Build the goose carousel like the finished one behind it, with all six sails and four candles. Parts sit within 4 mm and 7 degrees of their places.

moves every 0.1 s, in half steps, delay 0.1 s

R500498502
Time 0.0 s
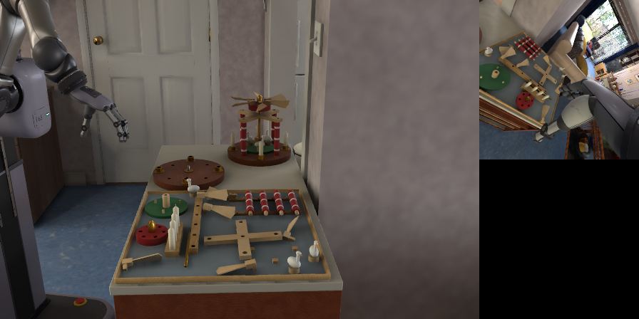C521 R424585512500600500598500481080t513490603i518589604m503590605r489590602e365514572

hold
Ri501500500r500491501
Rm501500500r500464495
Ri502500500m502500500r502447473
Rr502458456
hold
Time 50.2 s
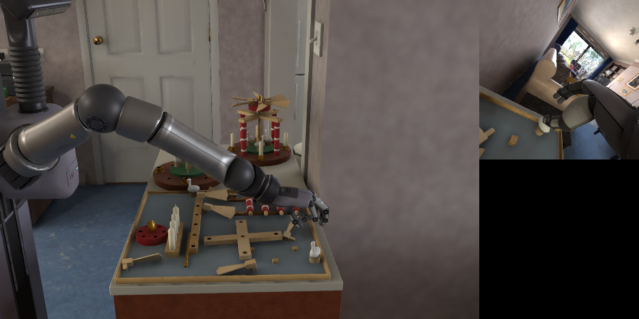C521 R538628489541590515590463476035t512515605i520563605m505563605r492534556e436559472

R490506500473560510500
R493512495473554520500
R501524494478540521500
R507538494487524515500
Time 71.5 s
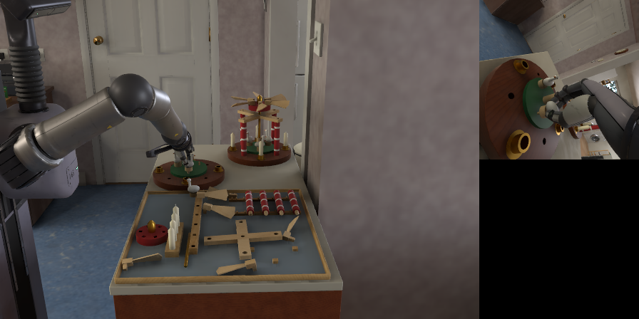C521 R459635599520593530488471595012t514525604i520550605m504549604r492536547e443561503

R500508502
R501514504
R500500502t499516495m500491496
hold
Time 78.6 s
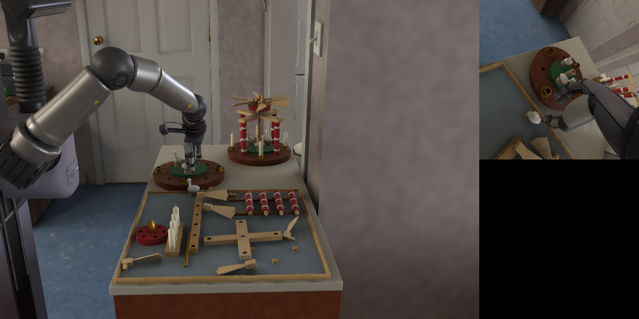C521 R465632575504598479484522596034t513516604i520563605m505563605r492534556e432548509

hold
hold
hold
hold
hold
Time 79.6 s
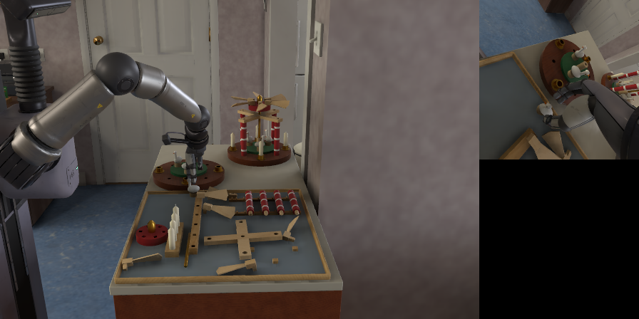C521 R466639572503597476483525595034t513516604i520563605m505563605r492534556e435551510

hold
hold
Rt500505500i500497500m500497500
Rt500506500i500496500m500496500
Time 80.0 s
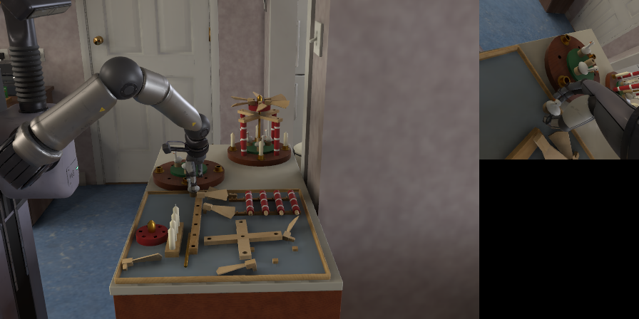C521 R466643571504597476483524596034t513516604i520563605m505563605r492534556e437553509

hold
Rt500504500i500497500m500496500
Rt500504500i500497500m500496500
Ri500497500m500496500
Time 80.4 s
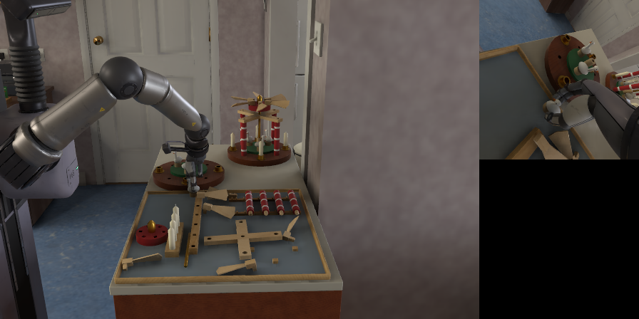C521 R466643571504597476483524596024t513522604i520559605m505558605r492534556e437553509

Rt499503500i500497500m500496500
Rt499503500i500497500m500496500
Rt500502500i500497500m500496500
Rt500499500i500497500m500501500
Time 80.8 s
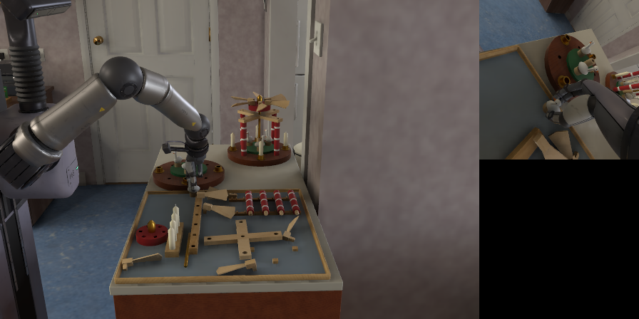C521 R466643571504597476483524596017t513525605i520555605m505554605r492534556e437553509

Ri500497501
Ri500497501
Ri500495500
Rt500502499i500498499
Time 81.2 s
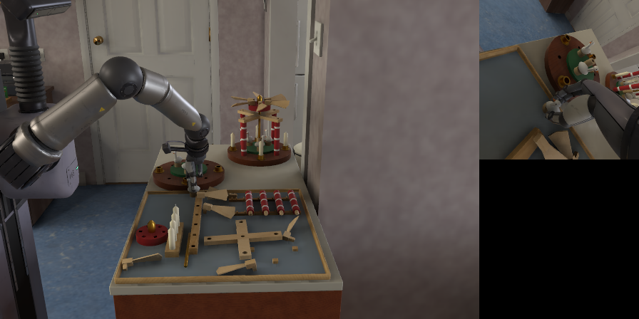C521 R466643571504597476483524596017t513524605i520552606m506555605r492534556e437553509

Rt501509498i499497499m500497499r500500499
Rt501513496i499496498m500495498r500500497
Rt501511497i499495498
Rt501512497i499493498m499496499
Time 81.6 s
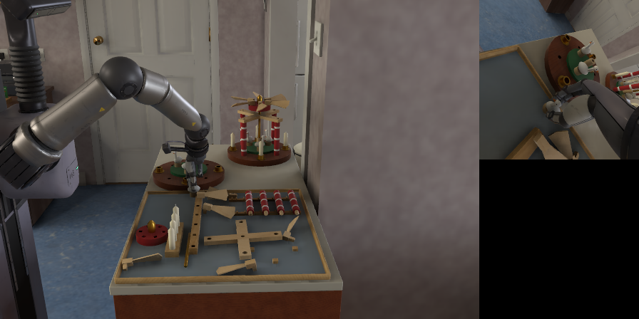C521 R466643571504597476483524596014t512526604i520551606m506553605r492534554e437553509

R500500502m499495499r500500498
Rr500500498
Rr500500498
hold
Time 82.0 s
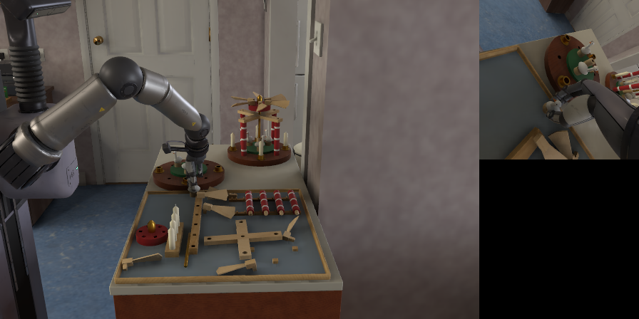C521 R466643571504597476483524596013t512526604i520551606m505553605r492534551e437553509

Rt502512496m500496498r500500498
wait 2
R500480500r500501498
R500462500
R500444500
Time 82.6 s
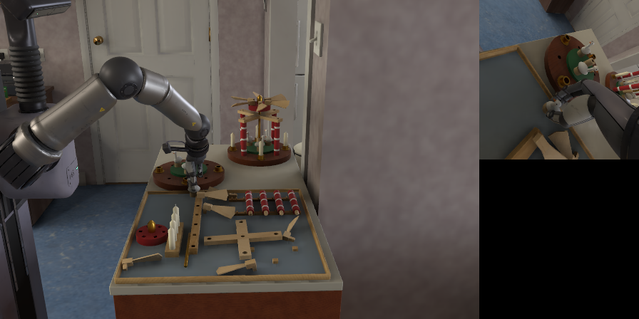C521 R466643571504597476483524595013t513526604i520551606m505553605r492534549e437553509

R498444500
R498460500i499493497r500501499
R498478500
hold
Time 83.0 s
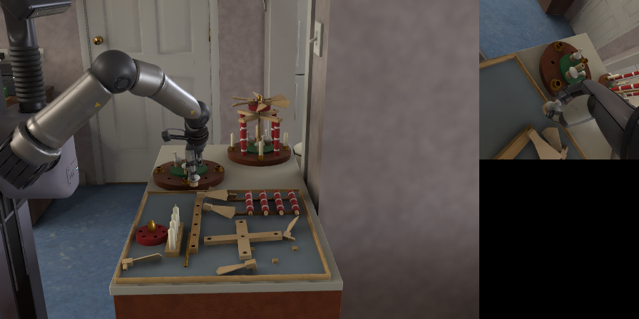C521 R466634571504597476483524596013t513526604i520551605m505553605r492535547e434549508

hold
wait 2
R498492500e499492504
R498480500e499480504
R498466500e499464504
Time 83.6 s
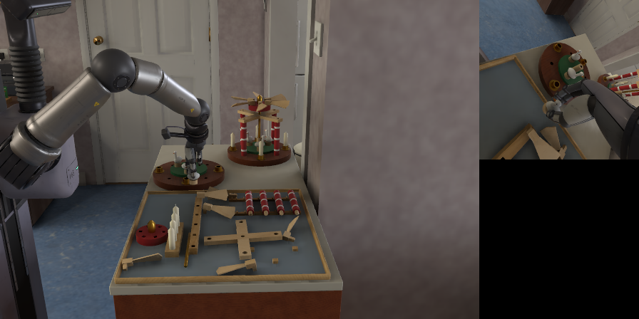C521 R466633571504597476483524596013t513526604i520551605m505553605r492536547e433549507

R498452502e500454502
R500438502e498446500
R500436502e498444498
R500440500e498444498
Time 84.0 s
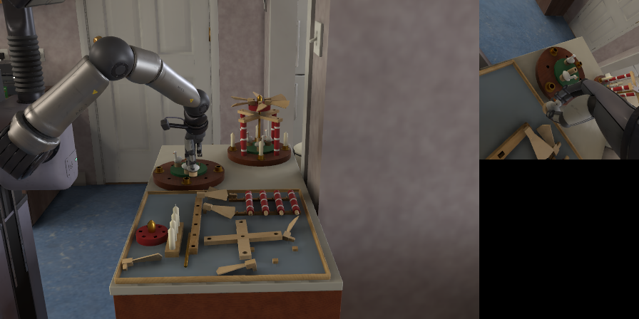C521 R466626571504597476483524595013t513526604i520551605m505553605r492536547e433541508

R498442500e498446500
R498448500e500448500
R498448500e500448500
R498450500e502448500
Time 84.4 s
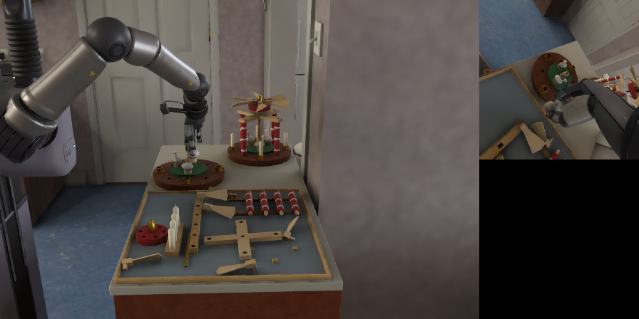C521 R466616571504597476483524596013t513526604i520551605m505553605r492536547e433532508

R498446500e500446500
R498446500e500446500
R498446500e500448500
R498448500e500450500
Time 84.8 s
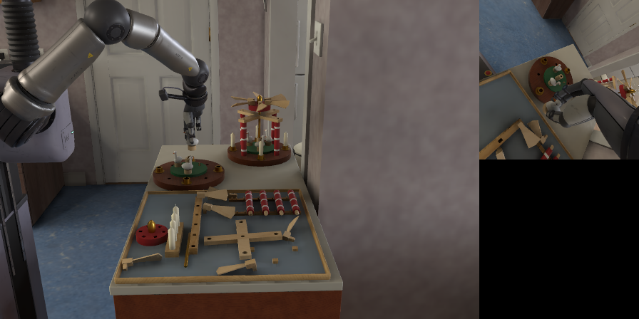C521 R466607571504597476483524596013t513526604i520551605m505553605r492536547e433523508

R500450500e500452500
R500456500e502454502
R500466500e505458503
R498480500
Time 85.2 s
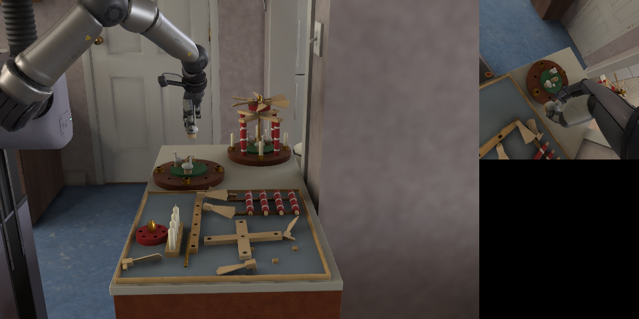C521 R466598571504597476483524596013t513526604i520551605m505553605r492536547e433514508

hold
hold
hold
hold
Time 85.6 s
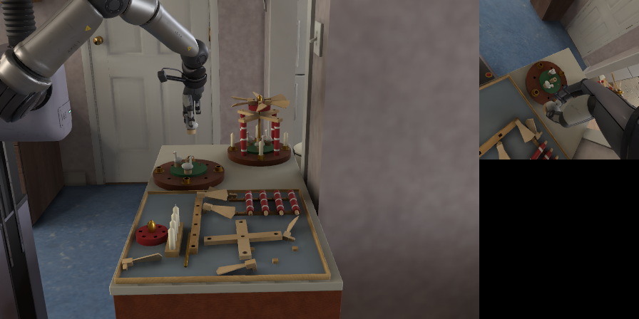C521 R466596571504597476483524595013t513526604i520551605m505553605r492536547e433511508

hold
B500506500
B500518500
B500532501
R498500513 B500545501
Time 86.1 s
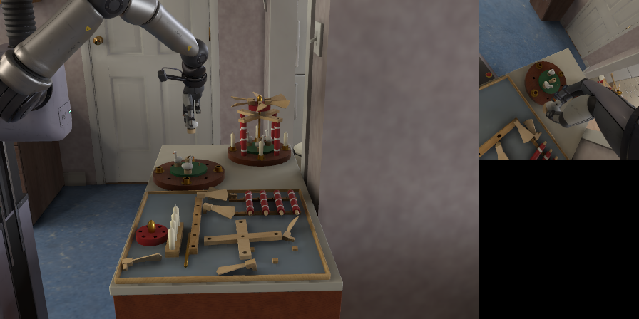C521 R466596572504597477483523596013t513526604i520551605m505553605r492536547e433511511

B500555501
Rm500495498 B500562501
B500565502
B500566502
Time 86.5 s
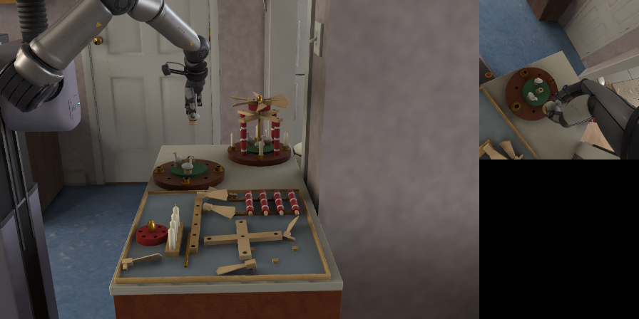C521 R465596595504597476482524595013t513526604i520551605m505553605r492536547e433511532

B500563501
B500557501
B500547501
B500536501
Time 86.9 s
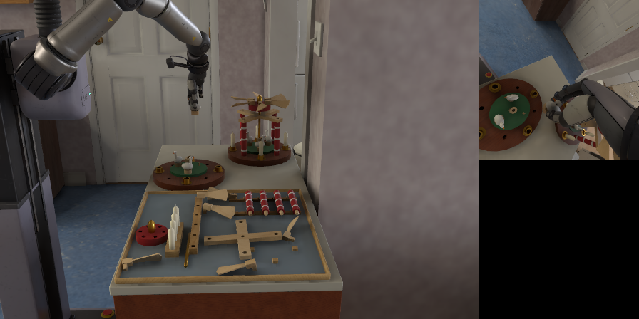C521 R464596622504597476482524595013t513526604i520551605m505553605r492536547e432511558

B500523501
hold
hold
hold
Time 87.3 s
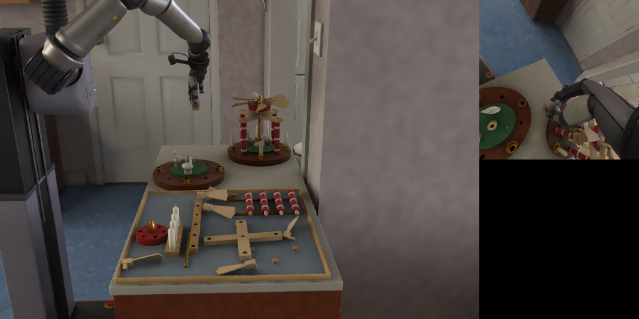C521 R464596633504597476482524595013t513526604i520551605m505553605r492536547e432511569

hold
hold
hold
hold
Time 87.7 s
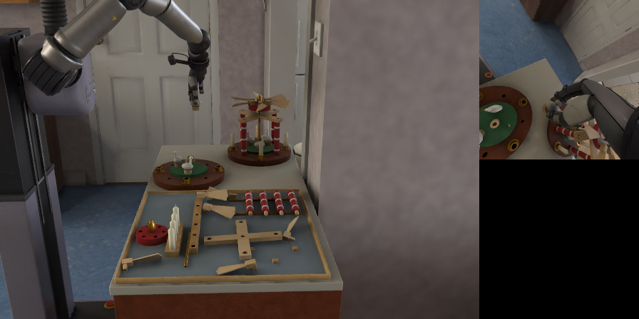C521 R464596632504597476482524595013t513526604i520551605m505553605r492536547e432511569

hold
hold
Re494494509
Re482486524
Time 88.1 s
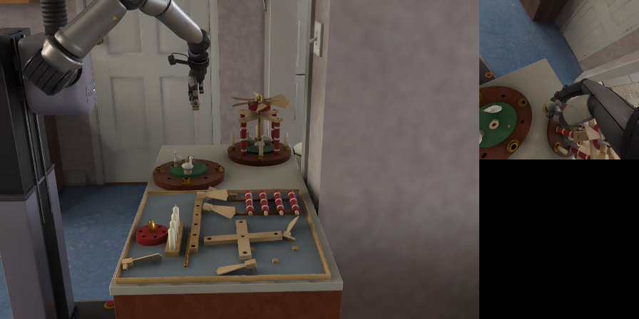C521 R464596632504597476482524595013t513526604i520551605m505553605r492536547e432511569

Re471482539
Re465480548
Re463482550
Re464486552
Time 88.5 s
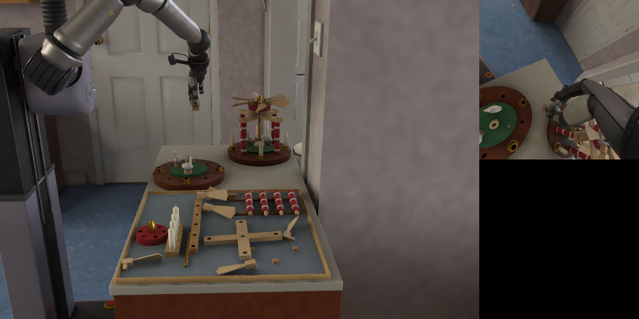C521 R464596632504597476482524595013t513526604i520551605m505553605r492536547e428508574

R500502502506504501500
R503506504515512501500
R506512507529522502500
R508518511542530504500
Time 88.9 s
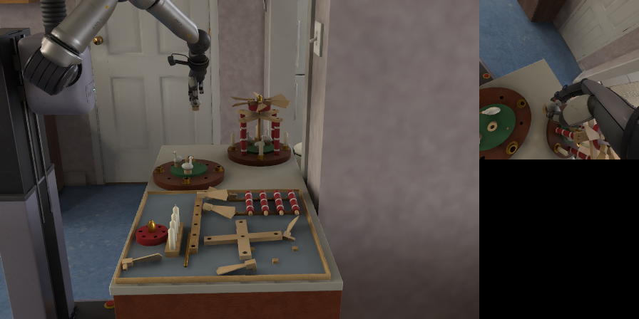C521 R464596633503598479484521596013t513526604i520551605m505553605r492536547e424507579

R510526510547536503500
R512530508547544503500
R515536501541552502500
R516540491533558503500t502511497i498493498m500494497
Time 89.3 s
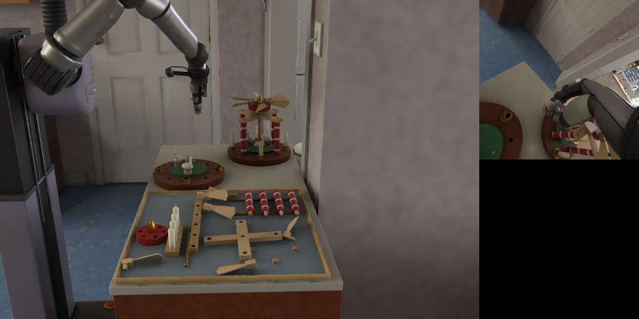C521 R466600635499600504503496600013t513526604i520551605m505553605r492536547e433511565

R518546480521562504500
R518550470509566504500
R512556461495566507500
R505560454484564511500
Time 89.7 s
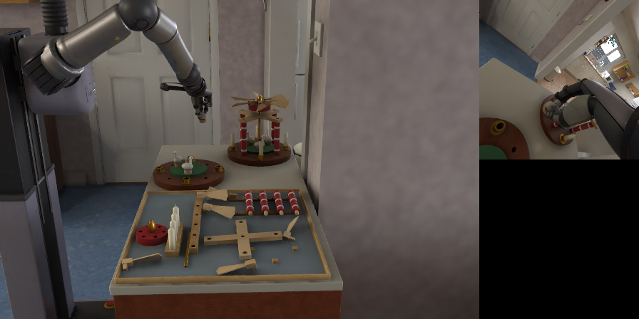C521 R469608633502598520538481591013t513526604i519551605m506552604r492536547e441523549

R498562449473558518500
R491562447464552522500t501513496m500496498
R489564445458546525500t501514496i499492498m499495498
R488564443458542525500t501516495i499491497m499494498e471460628
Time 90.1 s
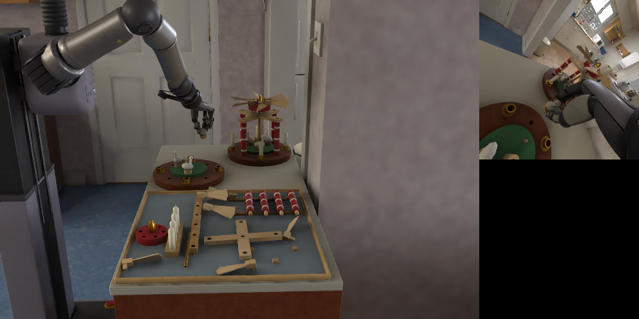C521 R469619624497600507569497573013t513526604i519551605m506552604r492536547e441523553

R491562455467534519500t501517494m499493497e484490599
R494560473480522512500e505520554
R498546488t502518494i499490497m500492497
hold
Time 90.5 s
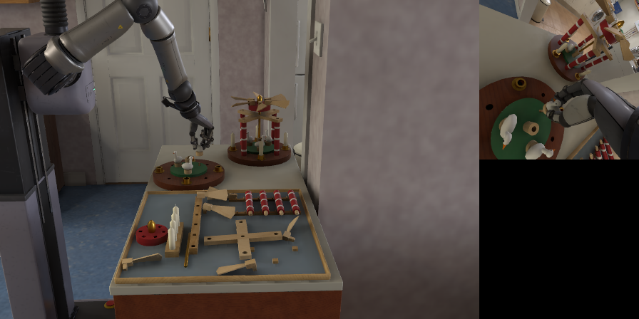C521 R467630616485598488581519555012t512526604i520551605m505552604r492536547e438520570

R500508498498500500500
hold
hold
hold
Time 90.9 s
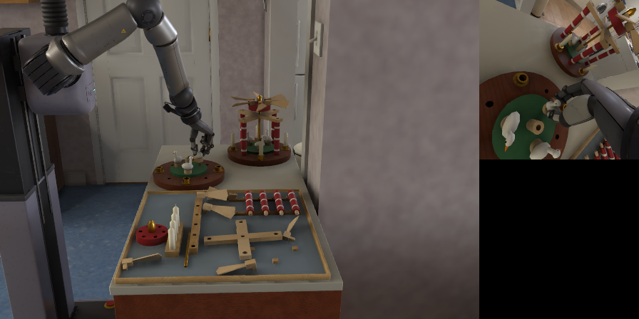C521 R467633615483598487582521554012t512526604i520550606m505552604r492536547e440522571

hold
R498500502504498501500
R500502502509496502500
R500506502509496504500
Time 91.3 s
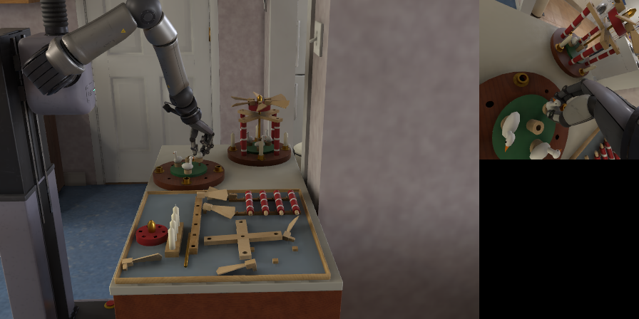C521 R467633615483598488581521554012t512526604i520550606m505552604r492536547e440522571

R502506500
R498508500
R498508500
R498508500
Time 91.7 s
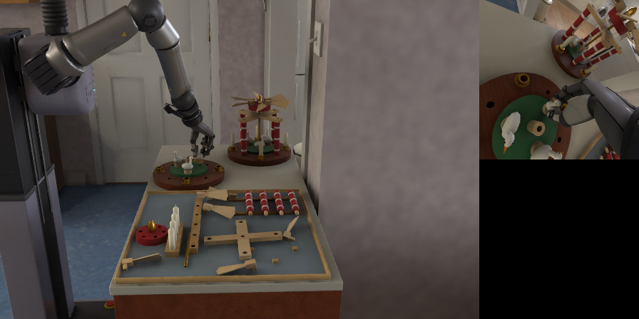C521 R467635615481598491580521556012t512526604i520550606m505552604r492536547e441524568

R500508500500502500500
R500510500500504500500
R500510500500504500500
R500508500500504500500
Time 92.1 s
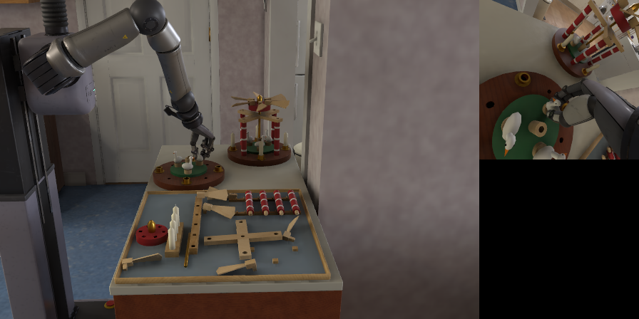C521 R467636615481598491581521555012t512526604i520550606m505552604r492536547e442526567

hold
hold
Ri498490496m500493497
hold
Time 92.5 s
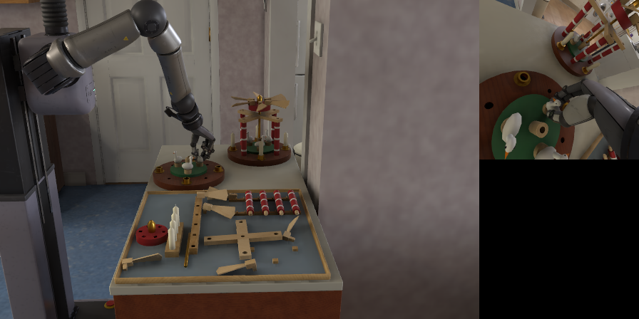C521 R468637615481598491582521554012t512526604i520550606m506552604r492536547e443527567

hold
hold
Rt502512497i498493498m499495498
Rt500503500i500498500m500499500
Rt500499500i500501500m500501500
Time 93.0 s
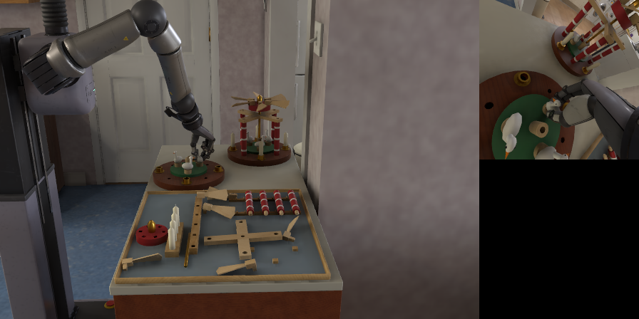C521 R468637615481598491582521554013t512526605i520550606m506552604r492536547e443527567

Rt500498500i500502500m500503500
Rt500497500i500504500m500504500
hold
Ri500504500m500501500r500500501
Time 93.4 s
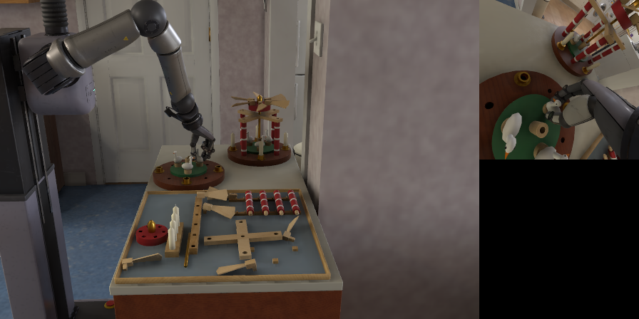C521 R468637615481598491582521554019t512523605i520554606m506555604r492536547e443527567

Rr500499504
Rr500498505
Rm499500501r500498506
R500492502m499501501r500499505
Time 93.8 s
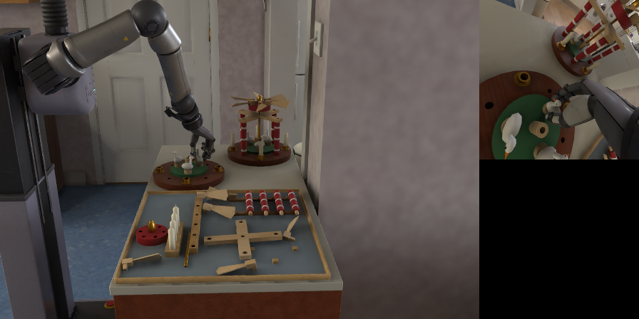C521 R468637615481598491582521554022t512522605i520557606m506556605r492534551e443527567

R503474504
R507454505500504500500t500498500i500502500m500502500
R506440499498520500500
R500440492498538500500e459442521
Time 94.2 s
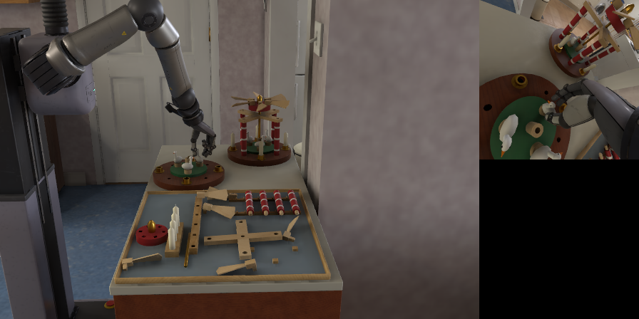C521 R469633615481598492582521553024t512521605i520558606m505558605r492534555e441524569

R492448483498556502500
R489458478498568502500
R489468474498574502500
R488476472498576502500
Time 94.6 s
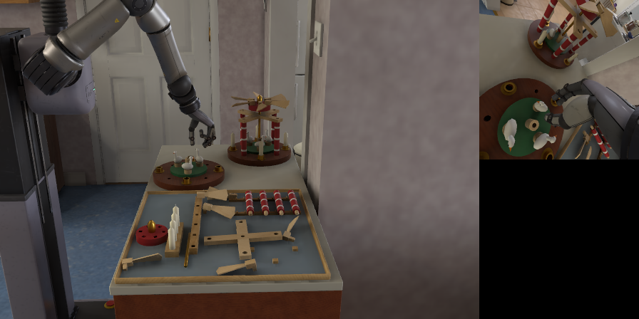C521 R468624612478597498595522523026t512520605i520559606m505558605r492534555e435515571

R486484472499576504500
R484492473499576504500
R486498472499576504500
R486504472499576504500e495500515
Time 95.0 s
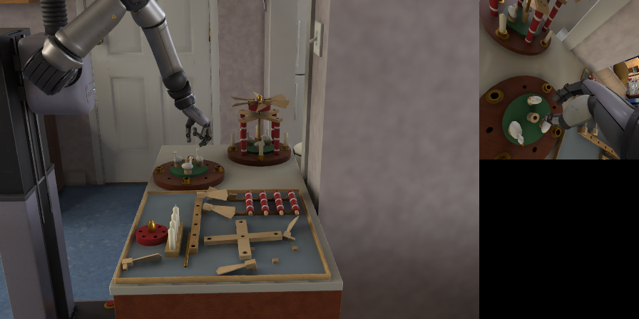C521 R466621608477597508595524479026t512520605i520559606m505558605r492534555e432512572

R487506474501576504500
R485508475500576502500
R485508475500574502500
R484508473500574502500
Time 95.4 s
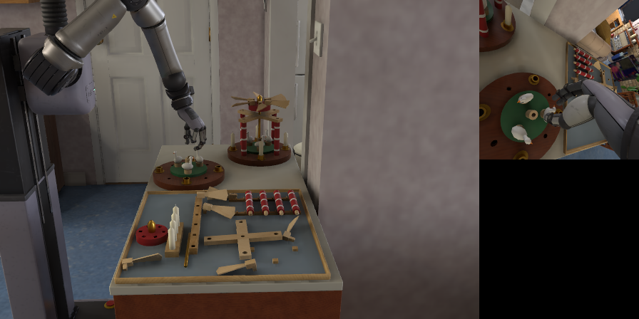C521 R463623604481596518576526440026t512520605i520559606m505558605r492534555e431512574

R484506473503576504500
R484504473503576504500e505504497
R484500473503576504500
R484498473502574502500
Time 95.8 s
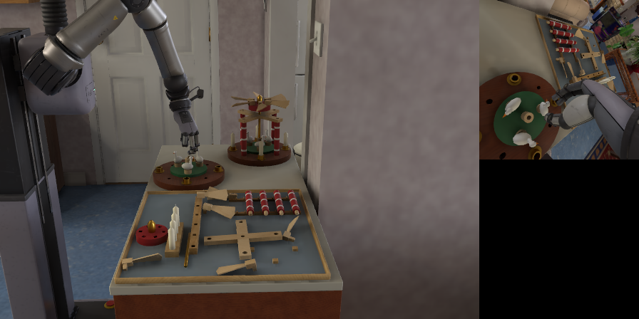C521 R461624599489596526541529414026t512520605i520559606m505558605r492534555e432513573

R485498477502574502500
R486504480502568502500
R491524494502550502500
R495538503500530502500
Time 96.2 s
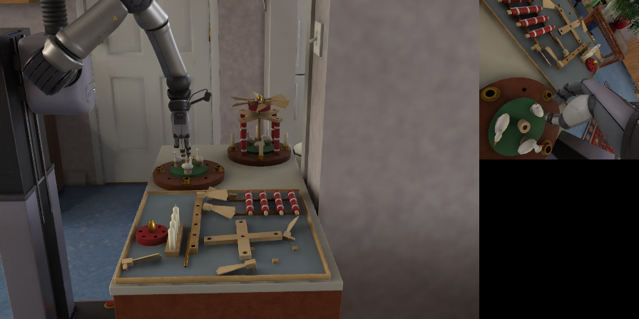C521 R459624595500595530502530405026t512520605i520559606m505558605r492534555e433513571

R498532509e511522522
R499516506e503510516
hold
hold
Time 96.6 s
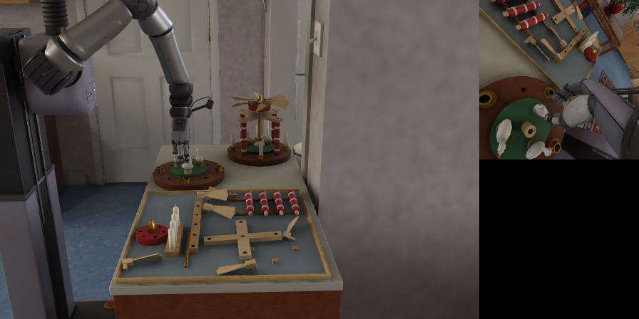C521 R459629596502595530493530405026t512520605i520559606m505558605r492534555e435517574

hold
R499516506502498498500
R500532510502496498500
R501546514502494498500e521538514
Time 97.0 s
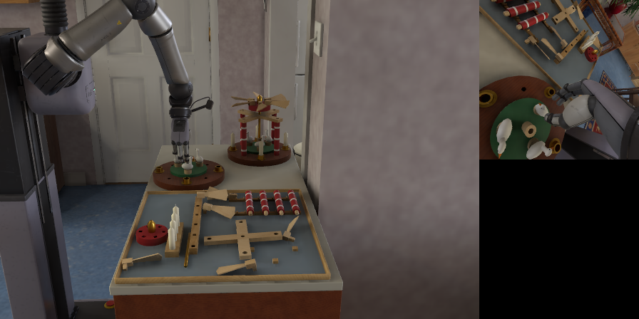C521 R459630596503595531494531405026t512520605i520559606m505558605r492534555e435517574

R503546514e526542505
R502532510502496500500
R501516506
hold
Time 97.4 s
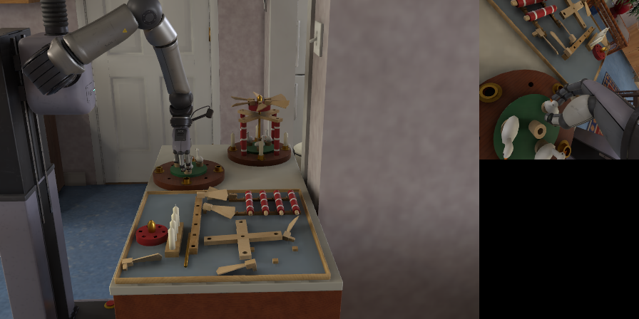C521 R460637598502595531496532405026t512520605i520559606m505558605r492534555e439523576

Rt501506500i500494500m500496500
Rt501507500i500493500m500495500
Rt500507500i500493500m500495500
Rt500506500i500493500m500495500
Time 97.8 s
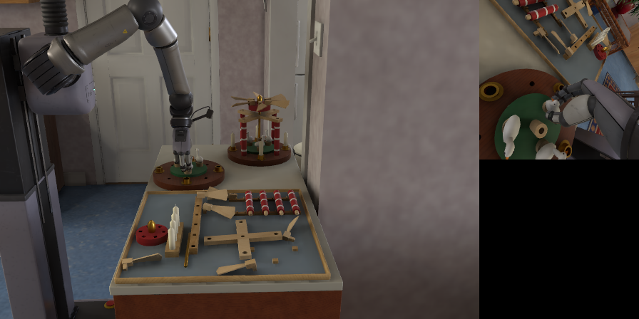C521 R460637599502595532497532405017t513524605i520554606m505555605r492534555e439524576

Rt500501499i499498499m500495500
Rt501509497i499495498m500497498
Rt502517494i498492497m500495497r500500498
Rt503523492i498490496m500493496
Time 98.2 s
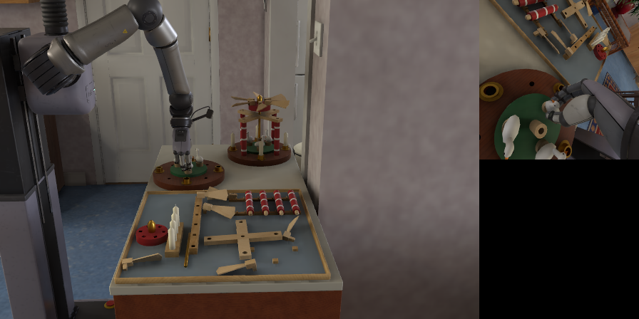C521 R460637598502595532497532405014t512525605i520552606m505552605r492534555e439524576

Rt503521493r500500497
Ri498489496
Rr500500498
R500500500r500500498
hold
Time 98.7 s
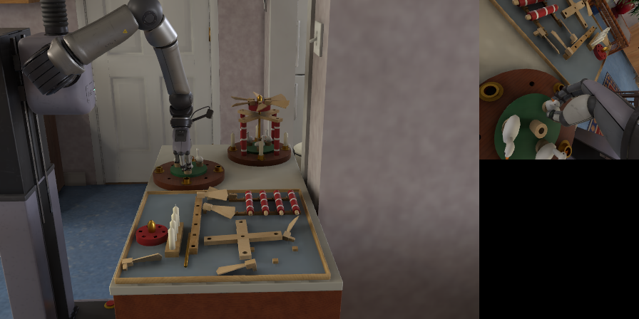C521 R460637599502595532497532405013t512526605i520552606m506553605r492534552e439524576

Rm499492496r500500498
hold
hold
R498500500500496500500r500501498
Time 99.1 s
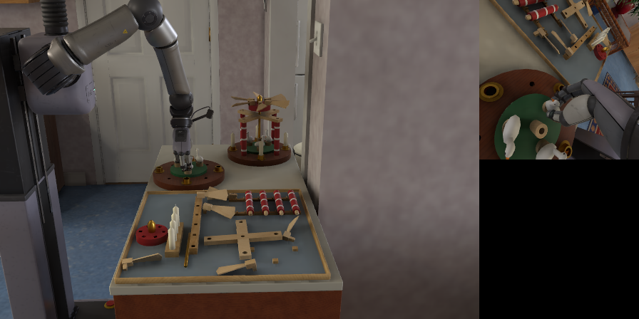C521 R460637598502595532497532405013t512526605i520552606m505552605r492534549e440524576

R496500501500492500500
R496500501500492500500
hold
Rm500493497r500501499
